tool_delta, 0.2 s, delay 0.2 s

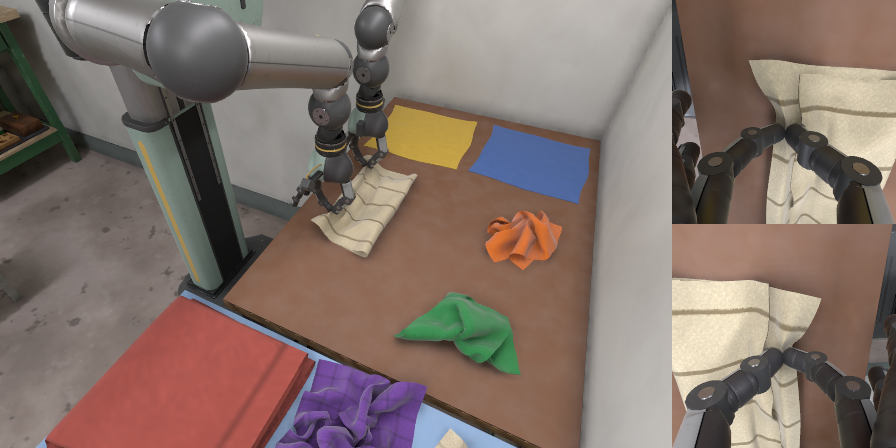R -18 579 648, 0 100 0, -89 0 45, 0, tips 0 -9 145, 23 82 144, 0 6 146, -23 78 145. L 67 579 814, 0 100 1, 89 0 -45, 0, tips 0 10 146, 23 -77 145, 0 -7 147, -23 -78 145. Base. Camera 1429, -1 70 71, 100 2 0

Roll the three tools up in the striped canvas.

R501485485500500500501t500517492i500500500m500477487r500501500 L500513485t500481491i500499500m500525485r500500500 B500500500
